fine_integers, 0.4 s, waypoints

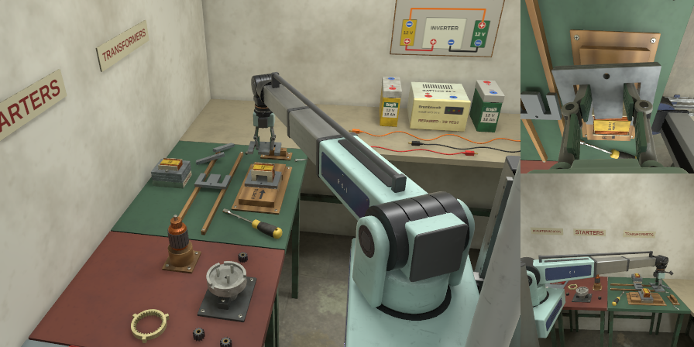R 470 -781 121, 1 -2 -100, -100 -8 -1, 38. Base. Camera 167 666 890, 19 -84 -51, -98 -20 -3
46988,-78102,12067,22993,-21327,278,3753,0,0,0

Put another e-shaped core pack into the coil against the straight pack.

45854,-76957,7414,22171,-22260,-96,2770,0,-6,0
